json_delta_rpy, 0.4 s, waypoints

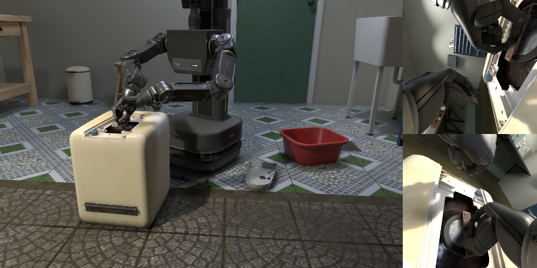R 647 56 390, 1 0 -100, 99 -10 1, 0, tips 13 29 90, 16 46 92, 5 38 53, -9 36 47, -18 35 42. L 740 141 451, 74 -2 -68, -35 85 -41, 2, tips 12 -32 105, 20 -47 105, 5 -47 105, -8 -34 55, -18 -33 50. Base. Camera 1527 1063 779, -78 -54 -31, -57 82 0

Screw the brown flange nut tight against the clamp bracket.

{"right": {"position": {"x": 0.2, "y": -1.5, "z": -1.5}, "rotation": {"roll": 0.0, "pitch": 0.2, "yaw": -0.5}, "grip": 0.06, "thumb": {"thumb_x": -0.5, "thumb_y": -4.3, "thumb_z": 0.0}, "index": {"index_x": -0.9, "index_y": 3.6, "index_z": -0.2}, "middle": {"middle_x": 0.0, "middle_y": 0.0, "middle_z": -0.1}, "ring": {"ring_x": 0.8, "ring_y": -0.7, "ring_z": 0.6}, "little": {"little_x": 0.6, "little_y": -0.9, "little_z": 0.8}}, "left": {"position": {"x": -0.1, "y": -0.8, "z": 0.1}, "rotation": {"roll": 0.1, "pitch": 0.2, "yaw": 0.1}, "thumb": {"thumb_x": -0.1, "thumb_y": 0.2, "thumb_z": -0.4}, "index": {"index_x": 0.0, "index_y": -0.7, "index_z": 0.9}, "middle": {"middle_x": 0.1, "middle_y": -0.1, "middle_z": 0.5}, "ring": {"ring_x": -0.2, "ring_y": 0.4, "ring_z": -0.6}, "little": {"little_x": 0.3, "little_y": 0.4, "little_z": -0.4}}, "base": {"forward": -0.2, "left": -0.1, "turn_left": 0.0}}
